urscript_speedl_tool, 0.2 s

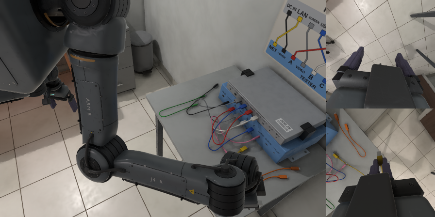R 254 662 208, 39 92 -4, -9 0 -100, 14. L -444 784 660, 0 100 0, 98 0 -19, 94. Base. Camera 1604, 1 77 64, 100 -1 0

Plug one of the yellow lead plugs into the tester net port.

speedl(in_tool([-0.016, 0.202, -0.080, -0.13, -0.04, 0.33]), a=5) # right
rq_move(255) # right
speedl(in_tool([0.000, 0.000, 0.000, 0.00, 0.00, 0.00]), a=5) # left
rq_move(0) # left
set_base([0.000, 0.000, 0.00])
